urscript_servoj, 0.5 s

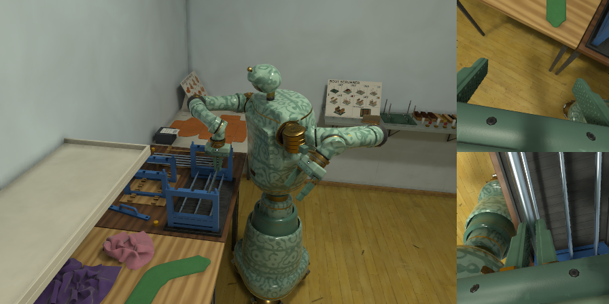R joints 106 1 -92 101 -117 106 5, 369 69 204, 0 0 -100, 88 -48 0, 10. L joints 86 147 -63 130 140 -70 -9, 243 526 342, 63 0 -78, -18 -97 -15, 110. Torso joints 289. Base. Camera 815 1396 1004, -31 -83 -46, -94 34 2
servoj([1.8520, 0.0209, -1.6009, 1.7629, -2.0391, 1.8432, 0.0880]) # right
rq_move(232) # right
servoj([1.5095, 2.5596, -1.1054, 2.2631, 2.4357, -1.2226, -0.1602]) # left
rq_move(0) # left
set_torso([0.289])
set_base([0.000, 0.000, 0.0000])

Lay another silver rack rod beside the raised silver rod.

servoj([1.8538, 0.0218, -1.5997, 1.7641, -2.0374, 1.8446, 0.0877]) # right
rq_move(197) # right
